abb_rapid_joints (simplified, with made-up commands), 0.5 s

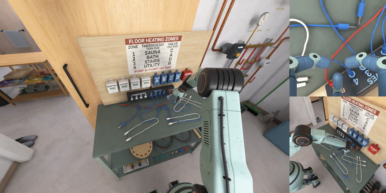R joints 28 40 81 35 45 -80, 593 -222 93, 35 21 -91, 80 44 41, 27, tips 0 -21 132, 19 11 133, -19 11 133. Torso joints 277. Base. Camera 53 186 685, 72 -21 -66, -29 -96 0
MoveAbsJ [27.9,39.8,80.7,35.2,44.8,-80.2], v10, fine, tool0;
g_MoveTo 26.7;
Set_thumb [0.0,-20.8,132.1];
Set_index [18.6,11.2,132.7];
Set_middle [-18.6,10.7,132.9];
Set_torso [277.2];
Set_base [0.0,0.0,0.0];

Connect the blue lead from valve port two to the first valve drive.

MoveAbsJ [26.2,44.7,81.3,40.2,48.1,-102.7], v150, fine, tool0;
g_MoveTo 27.7;
Set_thumb [0.0,-21.8,132.6];
Set_index [19.2,11.1,132.9];
Set_middle [-19.5,11.2,133.1];
Set_base [-0.1,0.0,0.0];
